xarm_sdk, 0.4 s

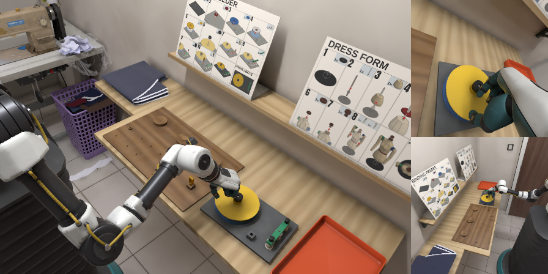R 461 -442 98, 1 -2 -100, 85 -53 2, 15, tips 15 26 124, 15 69 125, 6 43 74, -10 40 65, -21 39 59. Base. Camera -122 -783 919, 60 45 -66, 65 -76 8
arm.set_servo_cartesian([461.5, -442.1, 98.1, 178.9, 1.0, 58.2])
arm.set_gripper_position(132)
arm.move_thumb(15.3, 26.4, 123.6)
arm.move_index(15.4, 69.2, 125.0)
arm.move_middle(6.5, 43.4, 73.8)
arm.move_ring(-10.0, 40.1, 65.5)
arm.move_little(-21.1, 39.2, 59.1)
base.move(0.0, 0.0, 0.0)

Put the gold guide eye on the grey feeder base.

arm.set_servo_cartesian([466.2, -345.6, 101.8, 179.5, 0.4, 76.3])
arm.set_gripper_position(28)
arm.move_thumb(15.5, 36.3, 121.6)
arm.move_index(16.0, 57.7, 122.7)
arm.move_middle(6.0, 43.3, 72.1)
arm.move_ring(-10.0, 40.6, 64.3)
arm.move_little(-21.3, 39.2, 58.3)
base.move(-0.1, 0.1, 0.0)
